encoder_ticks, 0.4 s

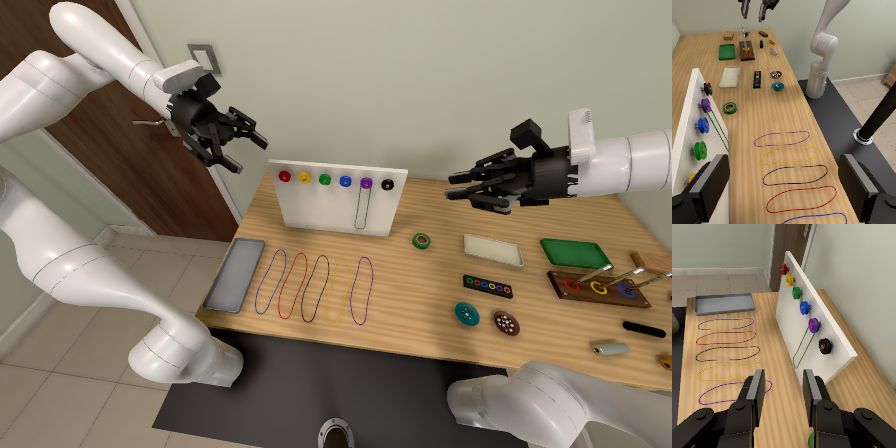R joints 39 -21 42 112 -42 67 92, 365 -186 415, 33 76 -56, 94 -30 16, 32. L joints 115 -57 67 83 2 88 59, 389 232 431, -22 -83 -52, -97 24 2, 85. Camera 19 9 700, 62 8 -78, 12 -99 0
2490,1809,2528,3325,1575,2810,3100,32,3354,1403,2805,2993,2071,3053,2725,85

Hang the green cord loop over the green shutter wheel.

2430,1799,2353,3456,1512,2541,3000,18,3353,1403,2804,2994,2071,3052,2725,85
